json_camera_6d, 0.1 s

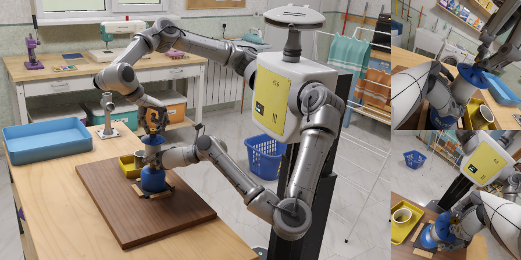R -147 0 1330, -5 91 42, 92 -13 38, 16, tips 16 35 133, 26 68 135, 7 68 134, -11 47 60. L -143 97 1367, -57 12 81, 78 -22 58, 43, tips 12 -11 134, 16 -92 135, 7 -48 68, -11 -46 60. Base. Camera 818, 4 -91 -41
{"right": {"position": [-0.147, 0.000, 1.330], "rotation": [-0.395, -0.398, 0.828, 0.918, -0.127, 0.377], "gripper": 0.016, "thumb": [0.016, 0.035, 0.133], "index": [0.026, 0.068, 0.135], "middle": [0.007, 0.068, 0.134], "ring": [-0.011, 0.047, 0.060]}, "left": {"position": [-0.143, 0.097, 1.367], "rotation": [-0.255, -0.967, -0.032, 0.780, -0.225, 0.584], "gripper": 0.043, "thumb": [0.012, -0.011, 0.134], "index": [0.016, -0.092, 0.135], "middle": [0.007, -0.048, 0.068], "ring": [-0.011, -0.046, 0.060]}, "base": [0.000, 0.000, 0.000]}

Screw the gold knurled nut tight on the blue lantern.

{"right": {"position": [-0.147, -0.001, 1.330], "rotation": [0.068, -0.401, 0.914, 0.997, 0.068, -0.045], "gripper": 0.001, "thumb": [0.019, 0.069, 0.118], "index": [0.023, 0.051, 0.129], "middle": [0.006, 0.054, 0.127], "ring": [-0.011, 0.046, 0.061]}, "left": {"position": [-0.144, 0.097, 1.368], "rotation": [-0.256, -0.966, -0.033, 0.780, -0.227, 0.584], "gripper": 0.028, "thumb": [0.013, -0.024, 0.133], "index": [0.017, -0.077, 0.134], "middle": [0.007, -0.048, 0.067], "ring": [-0.011, -0.046, 0.061]}, "base": [0.000, 0.000, 0.000]}
